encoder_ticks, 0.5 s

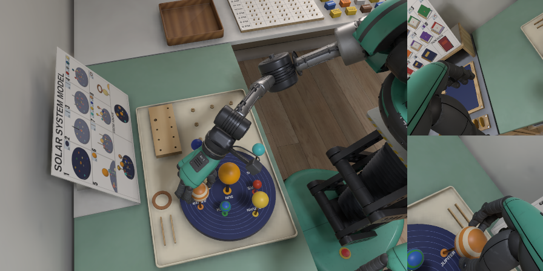R joints 64 20 -44 88 34 -83 27, 630 -64 142, 0 0 -100, 97 26 0, 43, tips 15 16 125, 23 75 125, 6 75 126, -10 42 59, -22 41 54. L joints 71 76 -25 136 81 -99 52, 404 252 320, 0 -1 -100, -100 -1 0, 96, tips 15 12 123, 21 -106 124, 4 -106 125, -12 -107 122, -28 -104 102. Torso joints 203. Base. Camera 717 257 911, -17 -52 -84, -94 34 -2
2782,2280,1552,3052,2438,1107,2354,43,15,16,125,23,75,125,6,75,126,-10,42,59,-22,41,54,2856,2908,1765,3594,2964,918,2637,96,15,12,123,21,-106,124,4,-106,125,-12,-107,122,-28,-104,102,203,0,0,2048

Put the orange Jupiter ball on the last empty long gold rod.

2782,2280,1552,3052,2438,1106,2354,53,15,11,125,23,81,125,6,81,126,-10,42,59,-21,41,54,2856,2908,1765,3595,2964,918,2637,96,15,12,123,21,-106,124,4,-106,125,-12,-107,122,-28,-104,102,204,0,0,2048
